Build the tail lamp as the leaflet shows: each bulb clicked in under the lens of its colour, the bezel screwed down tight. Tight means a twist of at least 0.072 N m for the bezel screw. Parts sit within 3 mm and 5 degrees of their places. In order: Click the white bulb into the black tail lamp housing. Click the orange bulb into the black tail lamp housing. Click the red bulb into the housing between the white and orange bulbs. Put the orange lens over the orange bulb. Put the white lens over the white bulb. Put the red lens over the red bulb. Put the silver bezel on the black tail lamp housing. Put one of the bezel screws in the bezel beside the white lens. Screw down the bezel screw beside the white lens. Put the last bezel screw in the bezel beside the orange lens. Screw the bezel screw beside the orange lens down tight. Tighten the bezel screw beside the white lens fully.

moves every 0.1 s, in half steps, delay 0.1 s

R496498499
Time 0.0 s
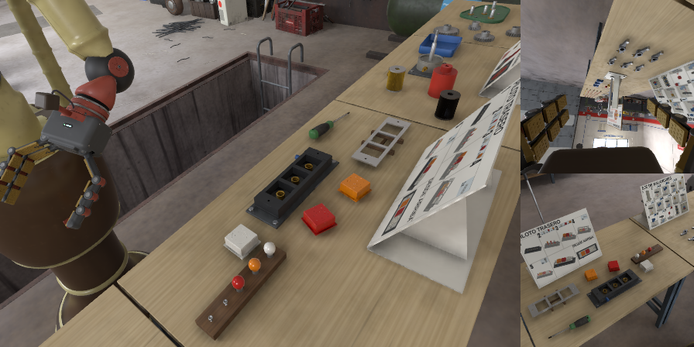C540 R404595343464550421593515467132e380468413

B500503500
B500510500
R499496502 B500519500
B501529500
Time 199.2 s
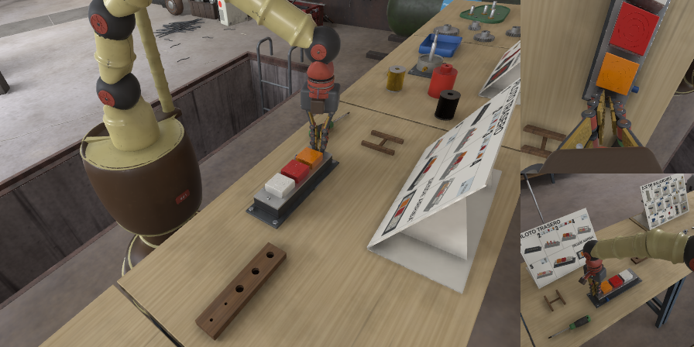C540 R531643443500600500406500534007e441526472

R503498497501560498500
R503498497501560498500
R503498497499558498514
R501498496501538498505
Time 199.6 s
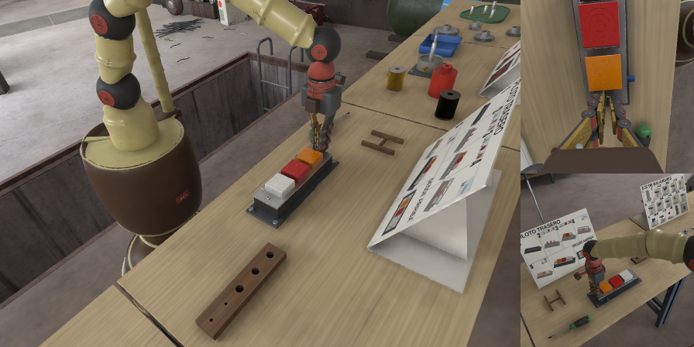C540 R531643442500600500428500569007e441526472

R501498498501516498500
hold
R498500501498494499500
R497500503498456499500
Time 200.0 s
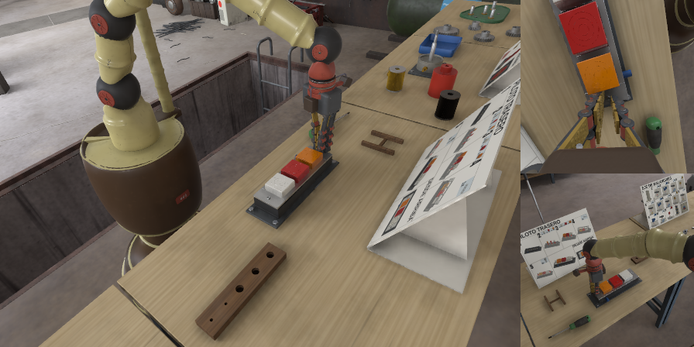C540 R532643442500600500440500580015e441526472

R495500503500412500500
R491500502500388500500
R489500501500382500500
R489500501500382500500
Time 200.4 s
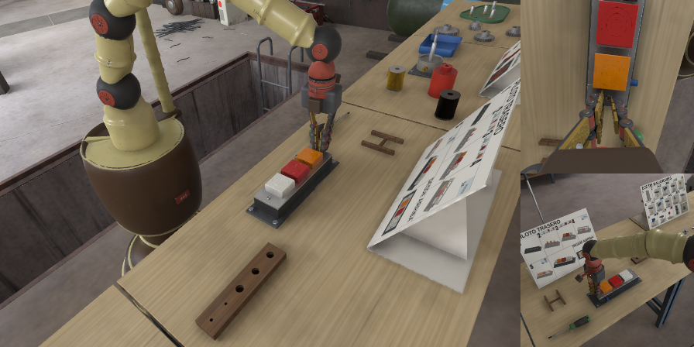C540 R531643442500600500409500541012e441526472

R490500499498380499500
R490500497498380499500
R493500496500390500488
R495500496500428500500
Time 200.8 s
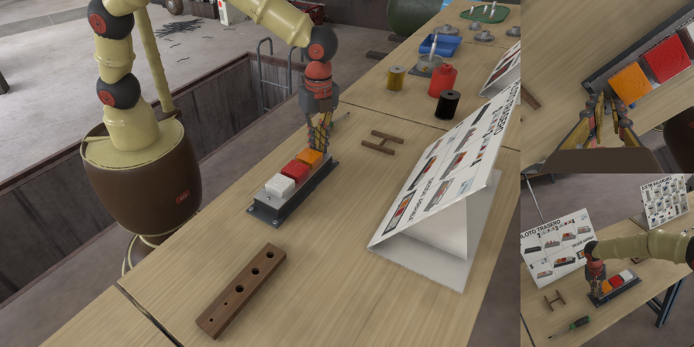C540 R530643443500600499409500459012e440525472

R499500498
hold
hold
hold
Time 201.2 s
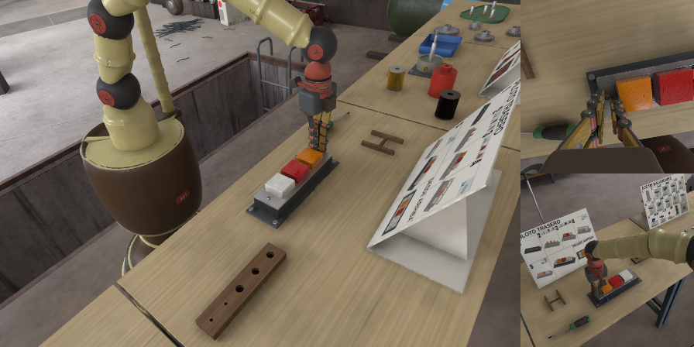C540 R530643442500600499426500433008e440525472

hold
hold
hold
hold
R499498498500524500500
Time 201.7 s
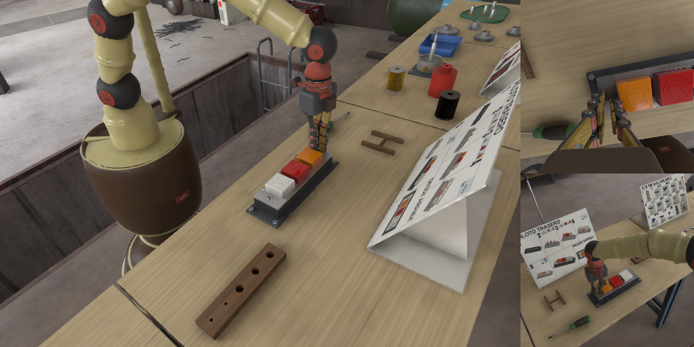C540 R530643442500600499426500433007e440525472

R500498500500548500500
R500498500501560498500
R500498500501560498500
R500498500501560498500
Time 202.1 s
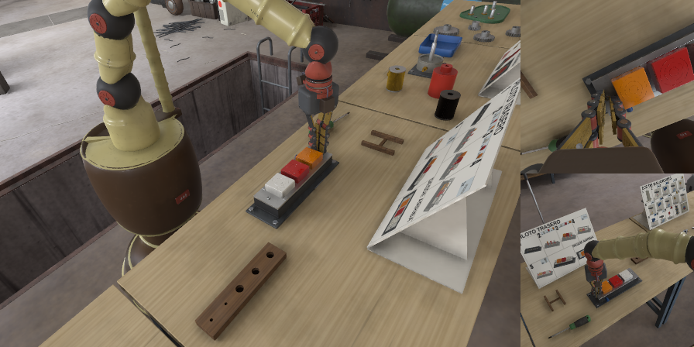C540 R530643443501600500409500458007e440525472

R501498498500562500500
R501498498500562500500
R502498499500562500500
R502498499501562498500
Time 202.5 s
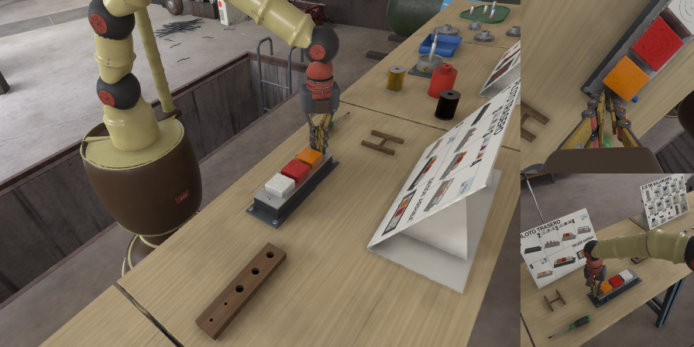C540 R530643443500600500400500498007e440526472

R502498499501560498500
R502498499499560498500
R503498497498562499500
R503498497500562500500
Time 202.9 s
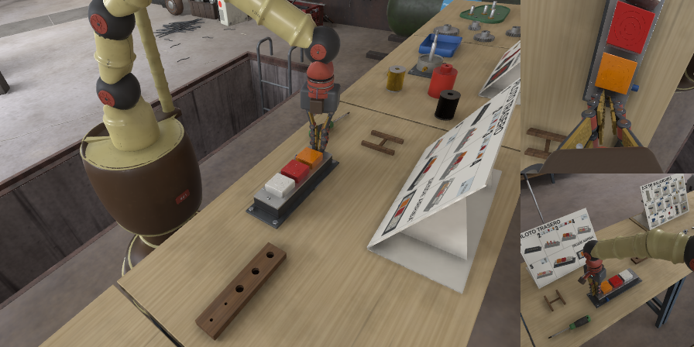C540 R531643443500600499408501539007e441526472

R503498497501562498500
R501498496501562498500
R501498496499558498514
R501498496501538498505
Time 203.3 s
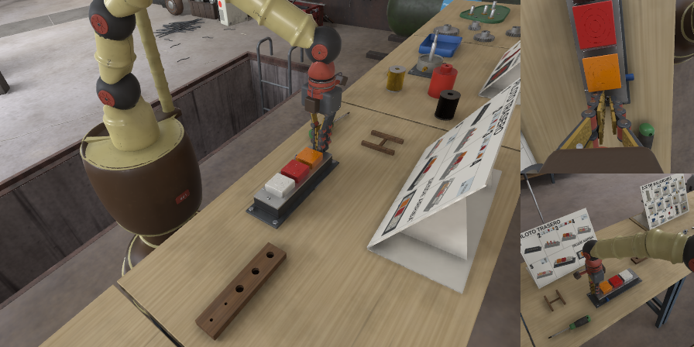C540 R531643442500600500432500573007e441526472

hold
R501498498
R498496499500500500500
hold
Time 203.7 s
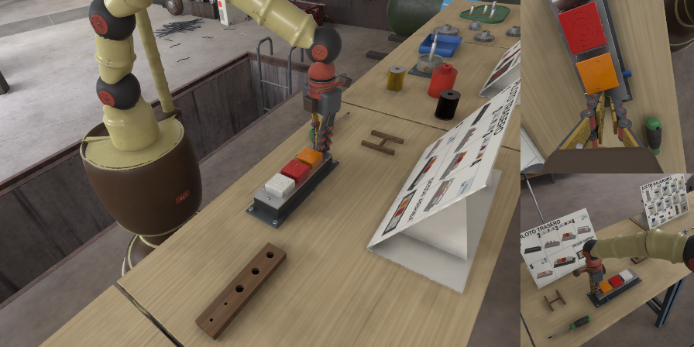C540 R532643442500600500440500580011e441526472

hold
hold
hold
R497498503501456498500
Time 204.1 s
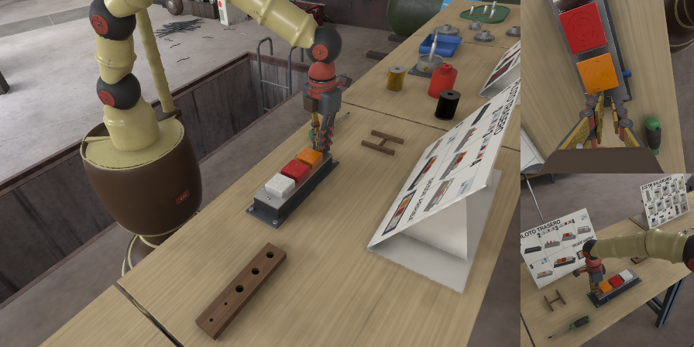C540 R532643442500600500440500580012e441526472

R496500505499408498500
R494500505499384498500
R493500502498384499500
R492500500500384500500
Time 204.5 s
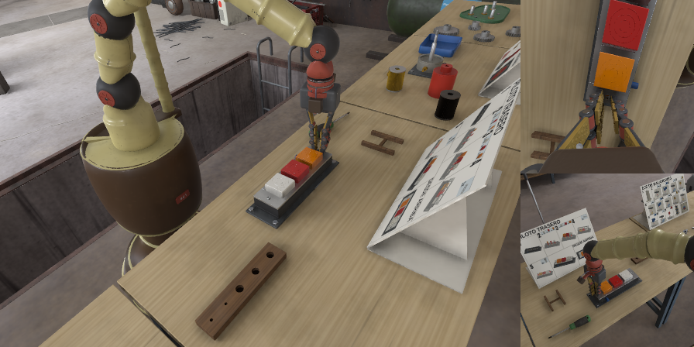C540 R531643443501600499405501531012e441526472

R490500497500382500500
R490500497500382500500
R493500496498390499487
R497500497498428499500
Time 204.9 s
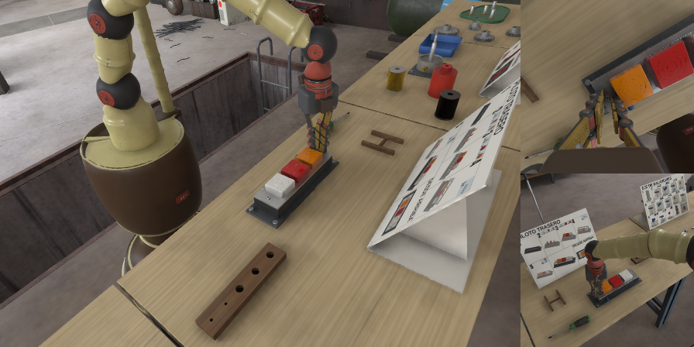C540 R530643443501600500413501451012e440525472

hold
R498500499
hold
R498500499501500498500
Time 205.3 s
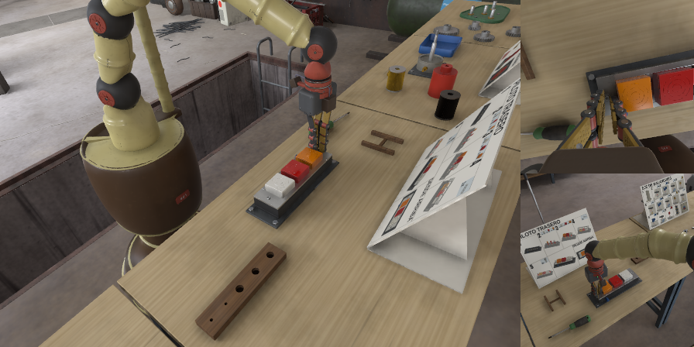C540 R529643443501600499426500433008e440525472

hold
hold
hold
hold
R498500499500524500500
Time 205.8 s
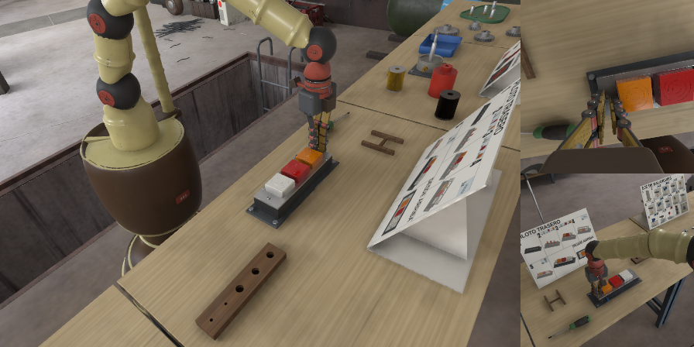C540 R529643443501600500426500433007e439525472

R500498500500548500500
R499498502500560500500
R500498500501560498500
R500498500501546498500
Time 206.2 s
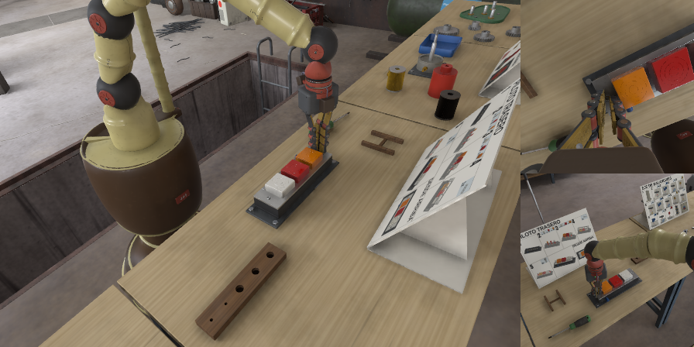C540 R530643443500600499409500458007e440525472

R500498500501532498500
R500498500500524500500
R500498500500522500500
R500498500500522500500
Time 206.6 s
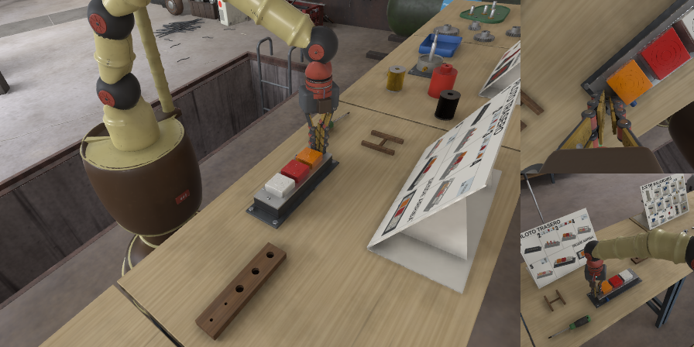C540 R530643443500600500402500479007e440525472

R499498502501524498500
R500498500501536498500
R500498500501550498500
R502498501500558500500
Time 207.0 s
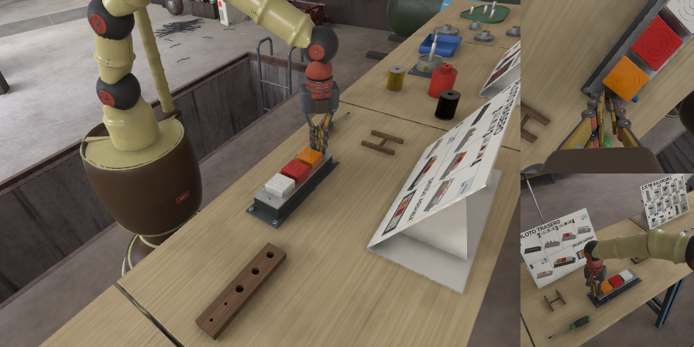C540 R530643443501600500400501499008e440525472

R502498501500558500500
R502498501501546498500
R500498500501532498500
R500498500501522498500
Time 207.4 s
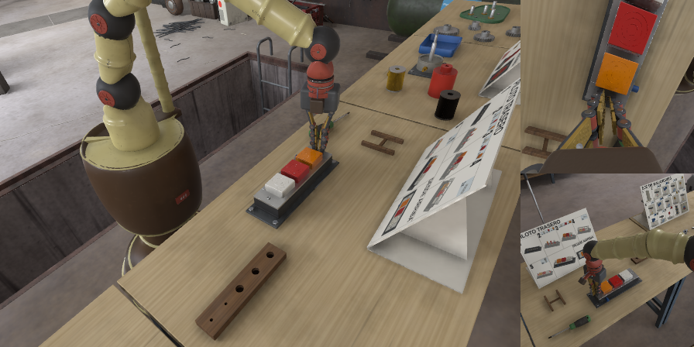C540 R531643443500600499406501534007e441526472

R500498500501520498500
R500498500501520498500
R500498500501522498500
R500498500501522498500
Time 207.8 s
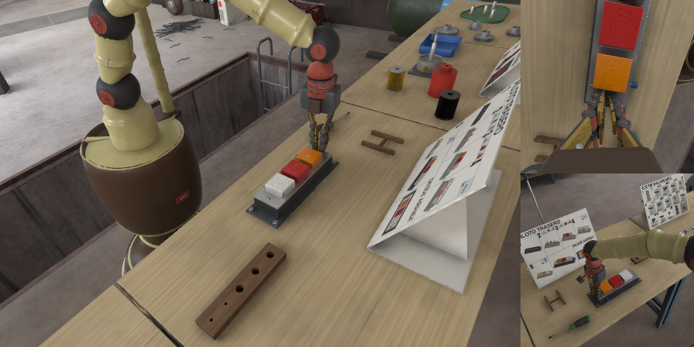C540 R531643442500600499412501547007e441526472

R500498500501520498500
R502498501501520498500
R502498501501520498500
R502498501501520498500
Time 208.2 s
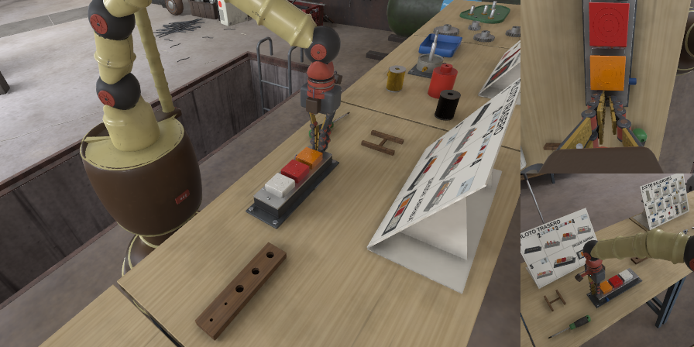C540 R531643442500600499419501559007e441526472

R502498501501522498500
R502498499501536498500
R502498499501546498514
R502498499501536498505
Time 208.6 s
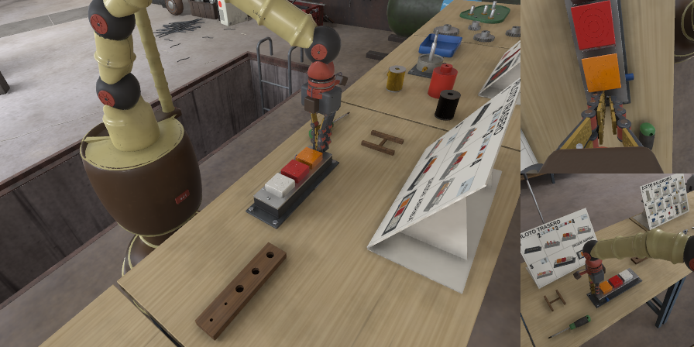C540 R531643442500600499433501574007e441526472

hold
hold
R498500501501492498500
R495500503500454500500
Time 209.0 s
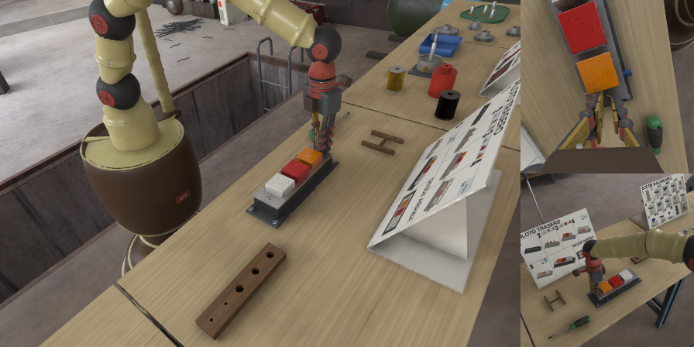C540 R532643442501600499441501581012e441526472

R493500504500412500500
R491500503500386500500
R489500501500382500500
R490500499498382499500
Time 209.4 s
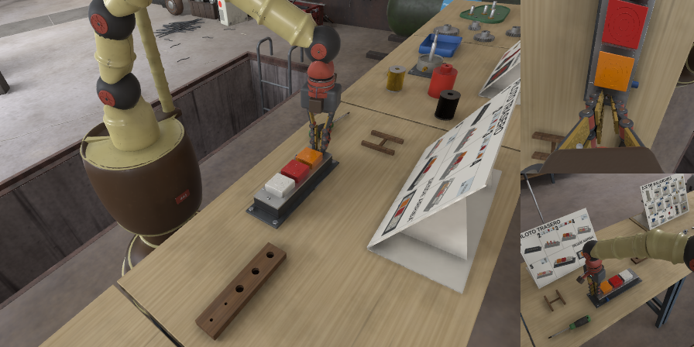C540 R531643443501600500405501532012e441526472

R490500497498382499500
R490500497500380500500
R491500495500388500487
R495500496500428500500
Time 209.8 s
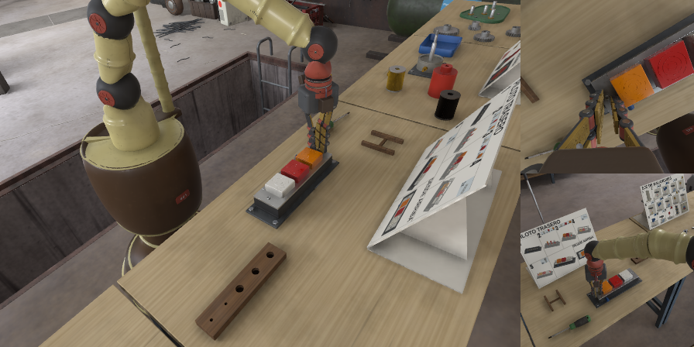C540 R530643443501600500413500451012e440525472

hold
hold
hold
R498500499501500498500
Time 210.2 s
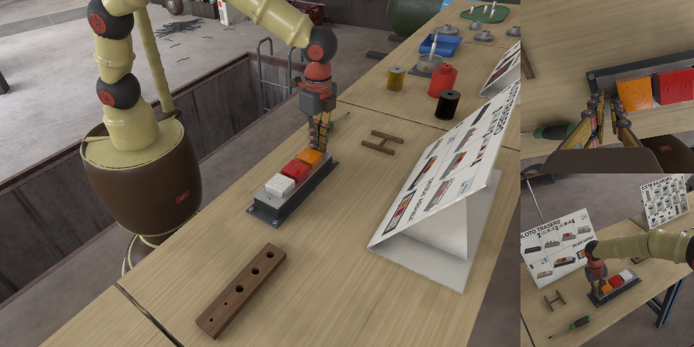C540 R529643443500600500426500433008e440525472

hold
hold
R498498499500524500500
R500498500500548500500
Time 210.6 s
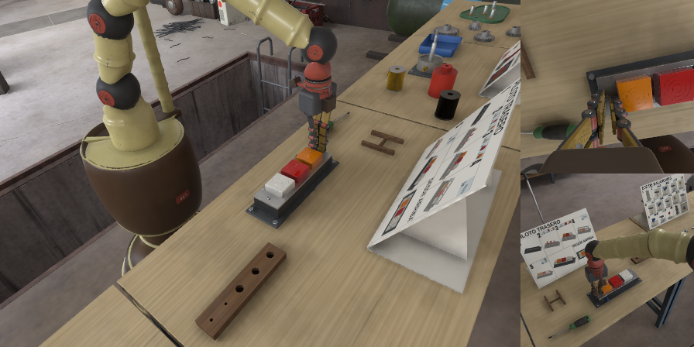C540 R529643443501600500425500434007e440525472

R500498500501560498500
R500498500501558498500
R499498502500546500500
R499498502500532500500
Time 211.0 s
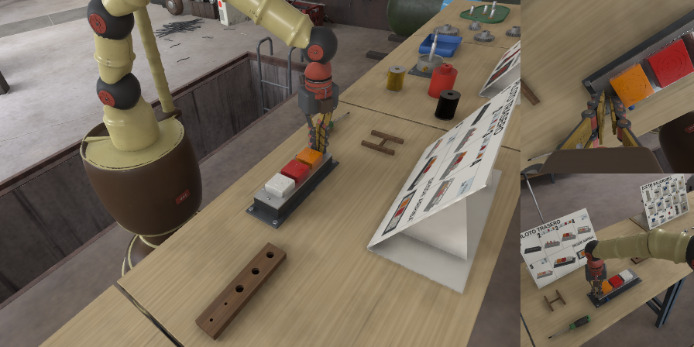C540 R530643443501600500406501467007e440525472

R498498501500522500500
R498498501501520498500
R498498501500520500500
R499498502500522500500
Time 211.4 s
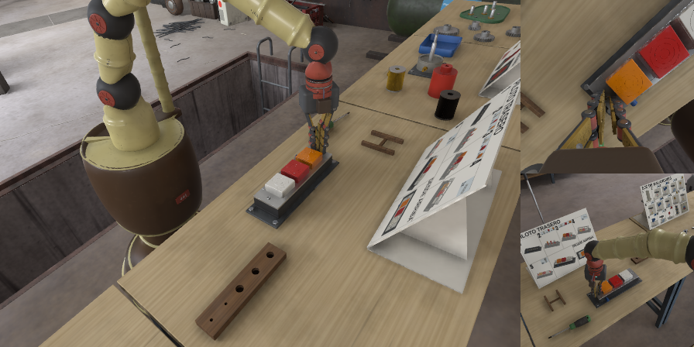C540 R530643443501600500402501482007e440525472

R498496499500494500500
hold
hold
hold
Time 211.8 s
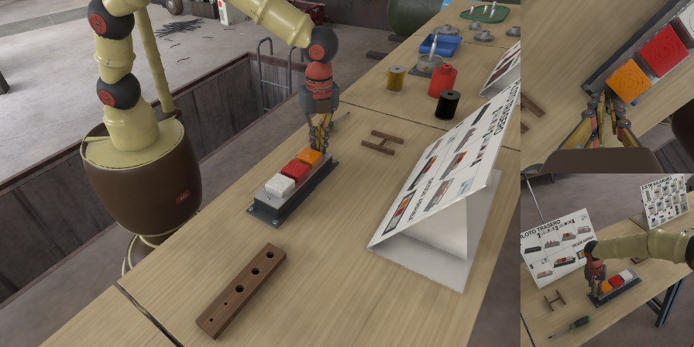C540 R530643443501600500402500481007e440525472

hold
R498498499500520500500
R500498500500542500500
R502498501501554498500
R502498501501554498500
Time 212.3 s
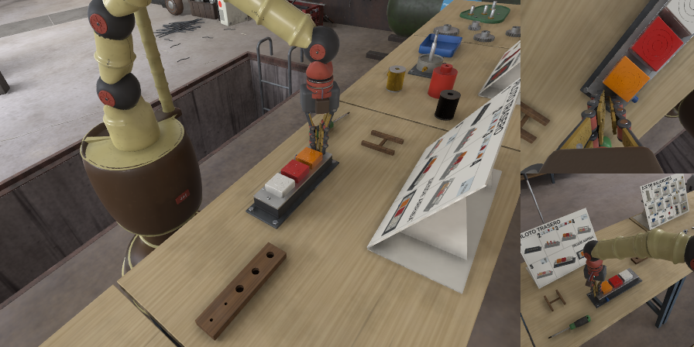C540 R530643443500600499400500499008e440526472

R502498501501554498500
R502498501501554498500
R502498499501554498500
R502498499501552498500
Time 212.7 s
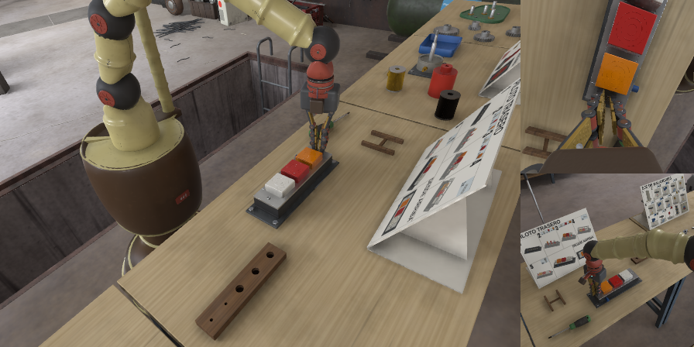C540 R531643443500600499407501536007e441526472

R502498499501552498500
R502498499501554498500
R502498499501554498500
R503498497501550498514
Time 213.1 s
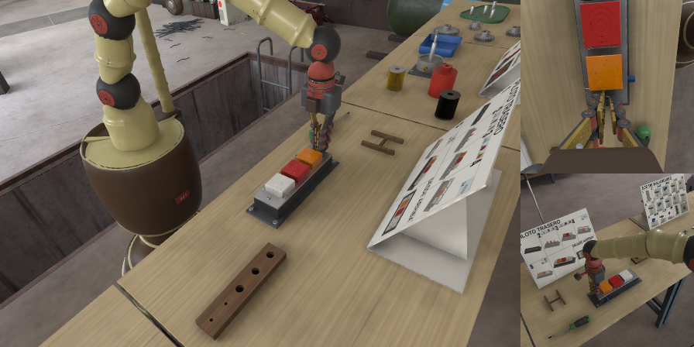C540 R531643442500600500427500568008e441526472

R501498498501532498505
R501498498501514498500
hold
hold
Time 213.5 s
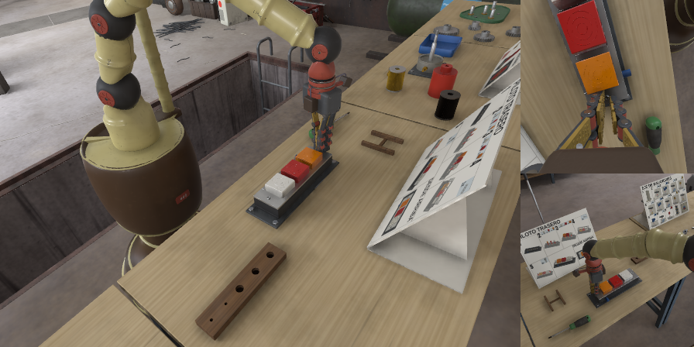C540 R532643442501600500441501581011e441526472

hold
R498500501500492500500
R495500503500454500500
R493500502500410500500
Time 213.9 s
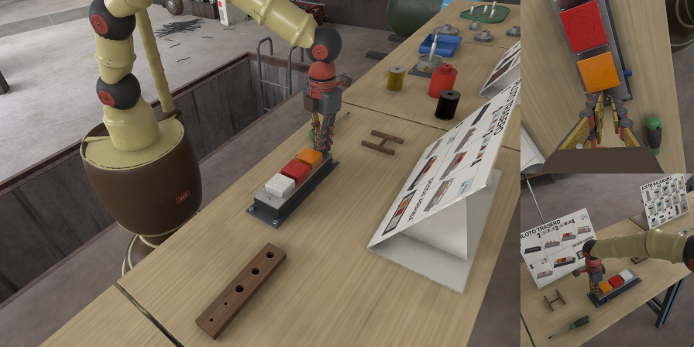C540 R532643442500600500437501578013e441526472

R491500503500386500500
R489500501498382499500
R490500499498382499500
R490500497500382500500
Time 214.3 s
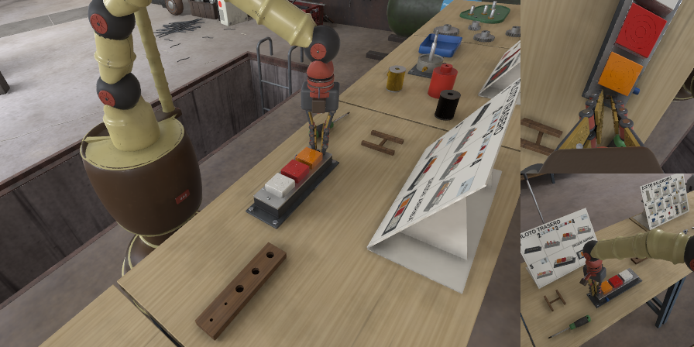C540 R531643443501600499401501511013e441526472

R490500497500382500500
R493500496500388500487
R494500498500428500500
R496500499500470500500
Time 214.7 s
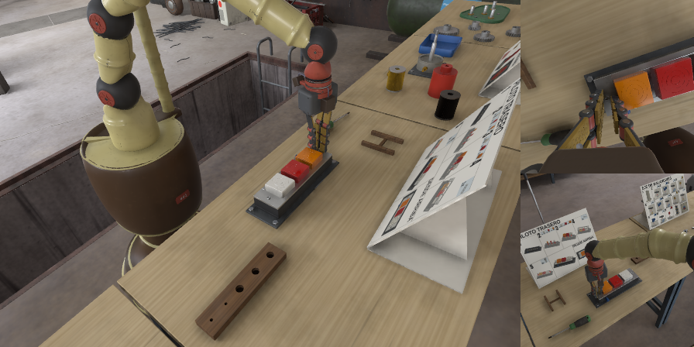C540 R530643442501600500422500437012e440525472

hold
hold
hold
hold
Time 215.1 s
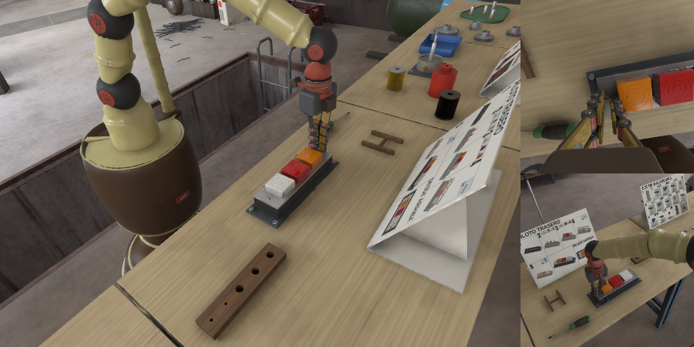C540 R529643442500600500426500432008e440525472

hold
hold
hold
R500498500500524500500
R500498500500548500500
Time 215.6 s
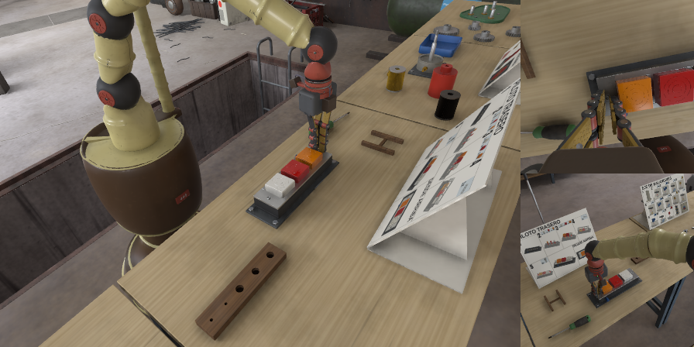C540 R529643442500600500426500432007e440525472

R502498501501560498500
R500498500501560498500
R499498502500546500500
R499498502500532500500
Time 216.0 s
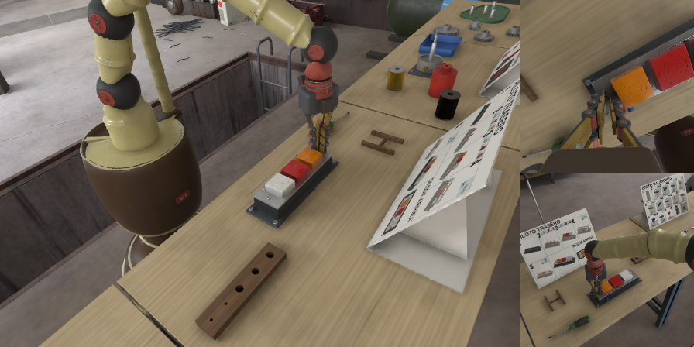C540 R530643443501600500407501462007e440525472

R499498502500522500500
R499498502501520498500
R499498502501520498500
R499498502501524498500
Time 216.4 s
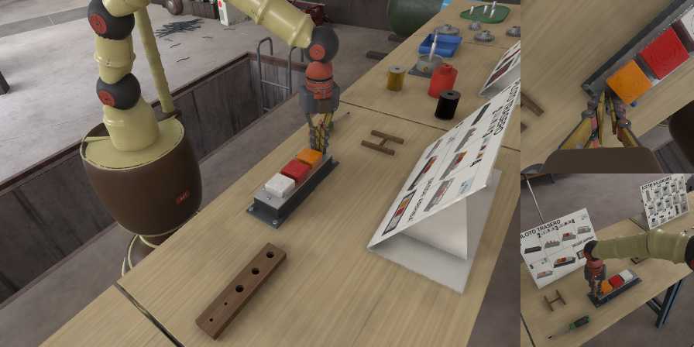C540 R530643443500600499402500480007e440526472

R498496499500498500500
hold
hold
hold
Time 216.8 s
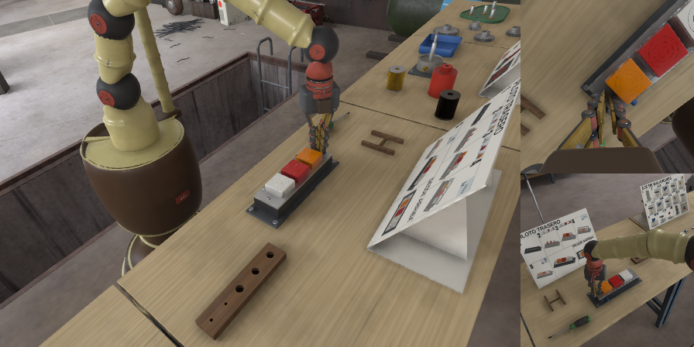C540 R530643443500600500402500482007e440526472

hold
R499496502501522498500
R501498502501542498500
R502498501501552498500
R502498501501552498500
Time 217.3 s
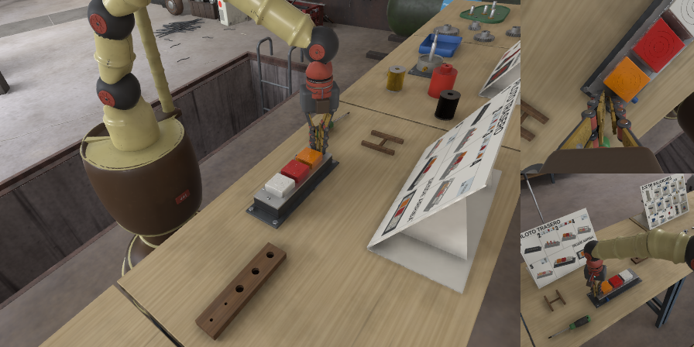C540 R530643443501600499400501496007e440526472

R502498501501554498500
R502498501500554500500
R502498499501554498500
R502498499501554498500
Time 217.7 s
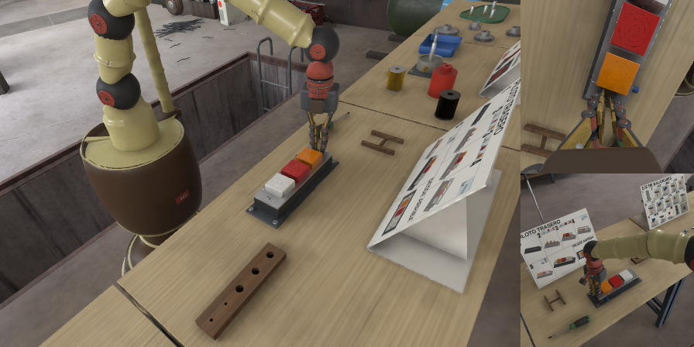C540 R531643443500600499405501533008e441526472

R502498499501552498500
R502498499501552498500
R503498497501554498500
R501498496501550498514
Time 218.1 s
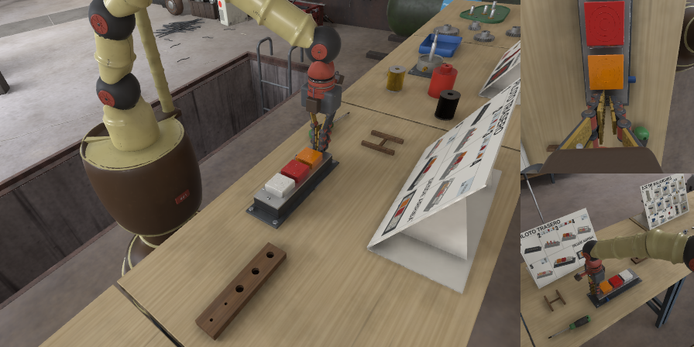C540 R531643443500600499424501565007e441526472

R501498496501532498505
R501498498
hold
hold
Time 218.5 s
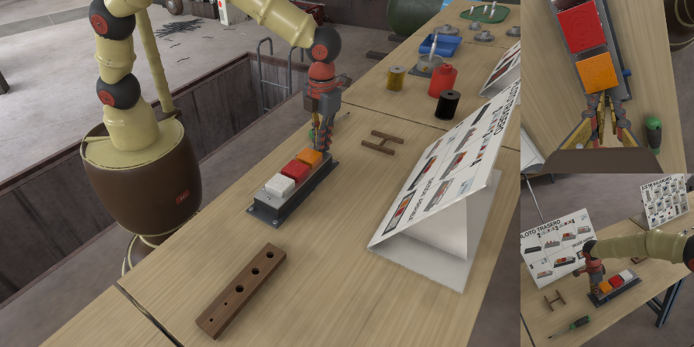C540 R532643442500600500441500581007e441526472

hold
R498498501500494500500
R495498503500454500500
R493498504500410500500
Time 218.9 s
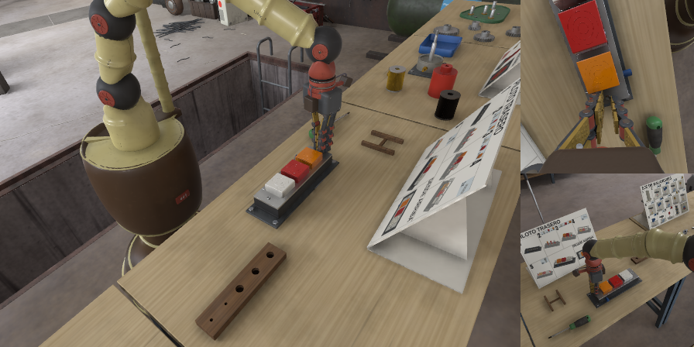C540 R532643442501600500440501580013e441526472

R491500503498386499500
R489498501498382499500
R490500499500382500500
R490500497500382500500
